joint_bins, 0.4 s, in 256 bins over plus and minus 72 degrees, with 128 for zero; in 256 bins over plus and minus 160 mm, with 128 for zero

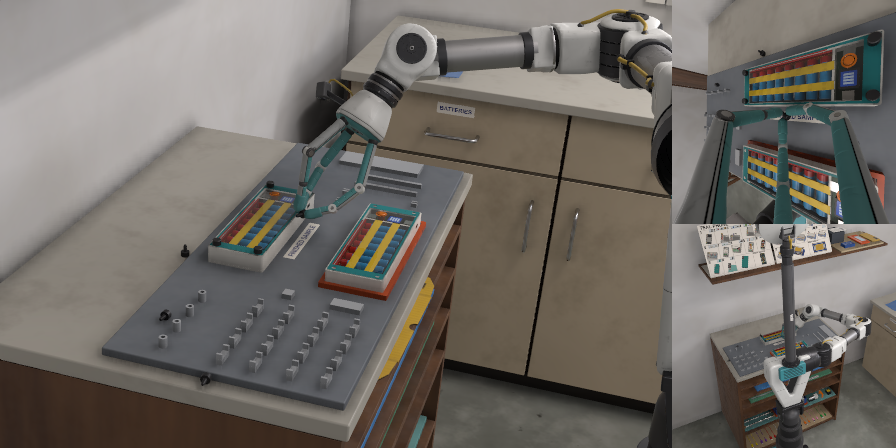R joints 90 74 -92 98 -66 51 -44, 605 -245 63, 35 54 -77, -42 -64 -64, 8, tips 0 -9 198, 10 4 198, -11 4 198. Torso joints 272. Base. Camera 110 1169 757, 27 -86 -43, -94 -33 7

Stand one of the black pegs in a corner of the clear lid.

148 84 117 105 116 167 126 0 128 128 128 128 128 128 128 128 128 127 128 128 128
